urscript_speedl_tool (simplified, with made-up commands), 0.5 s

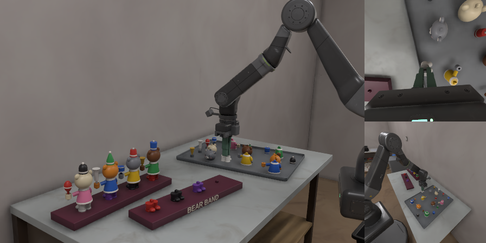R 179 393 1296, 0 100 0, 58 0 82, 7. Base. Camera 458, 0 21 98, 100 -2 0

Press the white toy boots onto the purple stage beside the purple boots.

speedl(in_tool([-0.078, -0.189, -0.025, -0.01, 0.00, 1.56]), a=5)
rq_move(255)
set_base([0.000, 0.000, 0.000])
